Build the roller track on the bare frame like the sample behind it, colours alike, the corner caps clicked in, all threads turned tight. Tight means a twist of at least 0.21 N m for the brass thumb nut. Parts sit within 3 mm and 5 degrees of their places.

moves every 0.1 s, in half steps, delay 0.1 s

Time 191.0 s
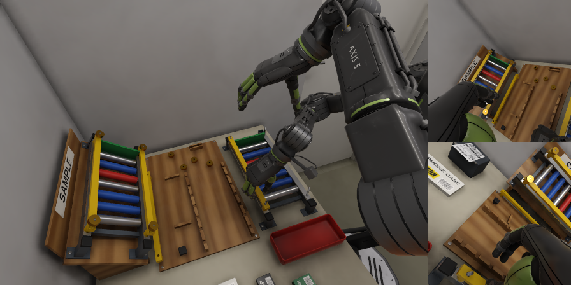C544 R526664357498600505407500463031t515524624i524569625m507570625r490540566l479539559e588637428 L529580360500600501595500470096t515512623i521394624m504394625r487393622l472396602e552557280

R455540502
R481532502498498501500
R499512503
hold
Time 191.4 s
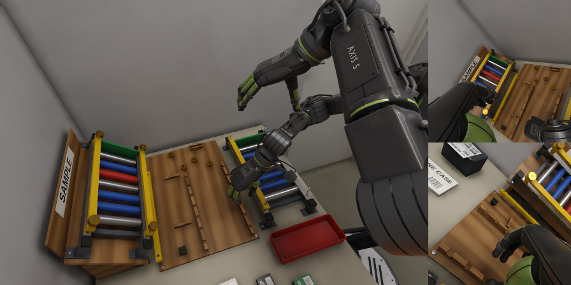C544 R517670357499600503408500462031t515524624i524569625m507570625r490541566l479539559e586636424 L529580360500600501595500470096t515512623i521394624m504394625r487393622l472396602e552557280

hold
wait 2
R501498502
R501500502
hold
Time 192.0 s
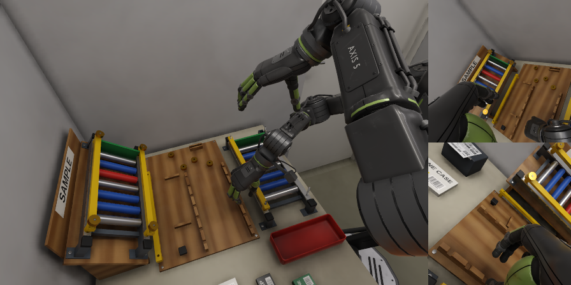C544 R517670357499600503408500461031t515524624i524569625m507570625r490541566l479539559e586637425 L529580360500600501595500470096t515512623i521394624m504394625r487393622l472396602e552557280

hold
hold
B501503500
B505512500
